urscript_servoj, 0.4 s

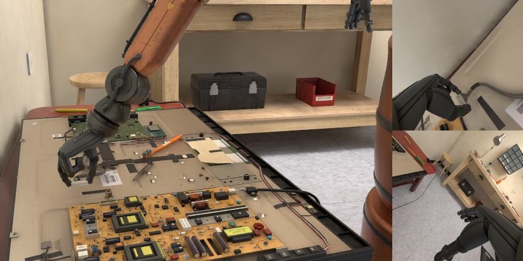R joints -69 53 -44 126 32 -8 4, 429 27 338, 0 0 -100, 100 0 0, 81, tips 13 -10 103, 18 89 104, 3 90 105, -11 90 102. L joints 61 72 -28 62 0 -3 38, 193 756 68, 5 -2 -100, 8 -100 3, 16, tips 14 -20 104, 13 -59 105, 5 -38 53, -9 -36 47. Torso joints 18. Camera -674 725 443, 93 -22 -31, -23 -97 1
servoj([-1.1980, 0.9192, -0.7716, 2.1919, 0.5665, -0.1357, 0.0687]) # right
rq_move(0) # right
set_thumb([0.013, -0.010, 0.103]) # right
set_index([0.018, 0.089, 0.104]) # right
set_middle([0.003, 0.090, 0.105]) # right
set_ring([-0.011, 0.090, 0.102]) # right
servoj([1.0650, 1.2617, -0.4909, 1.0792, -0.0046, -0.0476, 0.6712]) # left
rq_move(206) # left
set_thumb([0.014, -0.020, 0.104]) # left
set_index([0.013, -0.059, 0.105]) # left
set_middle([0.005, -0.038, 0.053]) # left
set_ring([-0.009, -0.036, 0.047]) # left
set_torso([0.018])

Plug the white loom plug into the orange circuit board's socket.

servoj([-1.1969, 0.9190, -0.7709, 2.1915, 0.5660, -0.1358, 0.0685]) # right
servoj([1.0708, 1.1703, -0.4535, 1.3515, -0.0411, -0.2184, 0.6416]) # left
rq_move(254) # left
set_thumb([0.015, -0.042, 0.097]) # left
set_index([0.016, -0.038, 0.098]) # left
set_middle([0.005, -0.037, 0.053]) # left
set_ring([-0.009, -0.035, 0.048]) # left
